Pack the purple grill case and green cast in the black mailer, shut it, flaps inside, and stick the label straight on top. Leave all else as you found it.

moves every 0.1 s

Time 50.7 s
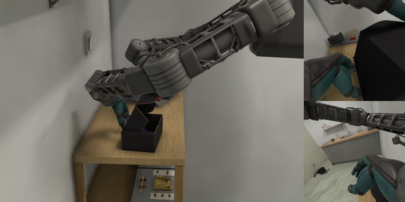C520 R520602555576564489482504402030t515524624i521569625m504570625r487572622e553573642 L472634554525597496494498400050t514486624i522421625m504421625r488420622e510560467

R506515500502501508500
R505517500502501508500 Lt505499501
R504518500502501509500r499499500
R503518500502501509500e505500507 Li499499500
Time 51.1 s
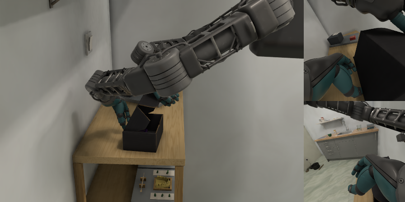C520 R521609555567573490481504402030t515524624i521569625m504570625r485571622e556575645 L472634554525597496493498400050t516486625i522421626m504421625r488420622e510560467

R501519501502500510500
R498520501502500510500 L502500500499500498500
R496519500501500509500r501500499 L502493500499500494500t503499500i499500499
R496516501501500508500 L502486500499500489500t502500500
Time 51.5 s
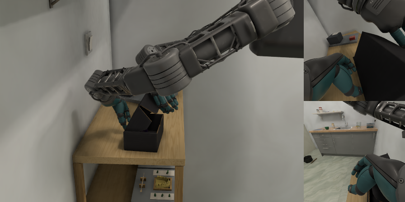C520 R521616555557581491480504402030t515524624i521569625m504570625r485570622e558575647 L473634553527596495493497400050t516486625i521420626m504421625r488420622e510560468

R496512501501500507500r501500500 L505482499498500488500
R496509501501501506500r501500500 L510481498498500489500e495492501
R498507500501501506500 L513482497498500491500
R498507500502500507500 L514483497498499493500t501500499
